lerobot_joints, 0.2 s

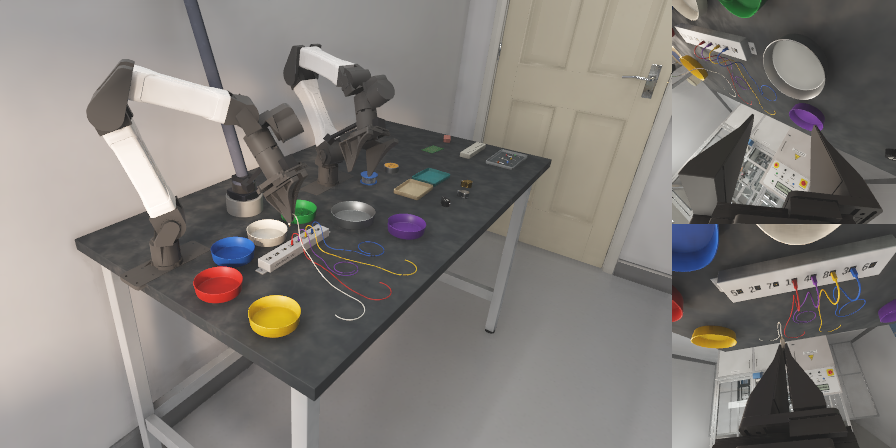R joints 54 -18 126 45 120 45, 265 -116 112, 64 3 -77, -4 100 0, 4. L joints 14 -39 136 45 71 13, 250 186 129, 49 -45 -75, 24 89 -38, 75. Camera 901 -824 614, -51 71 -48, 80 60 4
{"right_j1.pos": 54.4, "right_j2.pos": -18.3, "right_j3.pos": 126.4, "right_j4.pos": 44.6, "right_j5.pos": 120.4, "right_j6.pos": 44.8, "right_grip.pos": 5, "left_j1.pos": 14.4, "left_j2.pos": -39.4, "left_j3.pos": 136.4, "left_j4.pos": 45.0, "left_j5.pos": 71.5, "left_j6.pos": 13.1, "left_grip.pos": 100}

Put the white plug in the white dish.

{"right_j1.pos": 53.1, "right_j2.pos": -19.7, "right_j3.pos": 119.6, "right_j4.pos": 48.3, "right_j5.pos": 121.0, "right_j6.pos": 39.9, "right_grip.pos": 0, "left_j1.pos": 14.4, "left_j2.pos": -39.4, "left_j3.pos": 136.4, "left_j4.pos": 45.0, "left_j5.pos": 71.5, "left_j6.pos": 13.1, "left_grip.pos": 100}
